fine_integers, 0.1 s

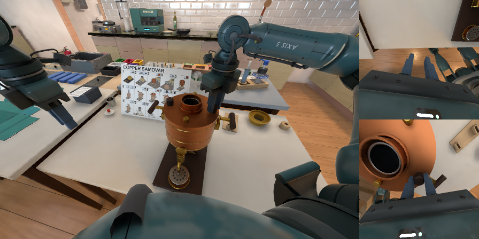R 390 -233 258, 0 0 -100, 29 -96 0, 25. L 418 200 282, 0 0 -100, -69 -72 0, 28. Base. Head -17 43. Camera 108 -24 508, 70 -21 -68, -29 -96 0
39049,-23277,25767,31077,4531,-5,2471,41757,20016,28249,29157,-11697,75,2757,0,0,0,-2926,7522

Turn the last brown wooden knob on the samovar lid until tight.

39162,-23319,25777,31235,-3283,-19,1996,41761,20019,28250,29155,-11700,75,2757,10,5,0,-2922,7521
